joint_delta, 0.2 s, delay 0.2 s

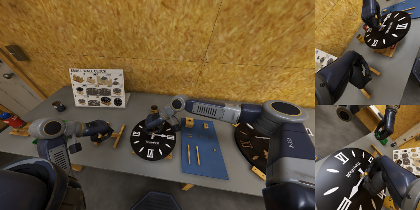R joints 17 87 -99 87 113 -50 -43, 407 81 127, 0 2 -100, -21 98 2, 2, tips 18 34 106, 20 57 108, 7 45 69, -10 42 62, -22 41 55. L joints 87 24 -46 126 61 -113 -36, 331 303 143, 0 0 -100, -82 57 0, 0, tips 17 -40 106, 19 -51 108, 7 -44 68, -10 -41 60, -22 -40 55. Torso joints 650. Base. Camera 115 13 634, 70 10 -70, 15 -99 0

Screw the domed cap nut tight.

R501499499503499501501505t502497499i499505499m500500499r500500500l500500500 L500500500501500500500501t501498500i500503499m500500500r500500500l501500499 B500500500
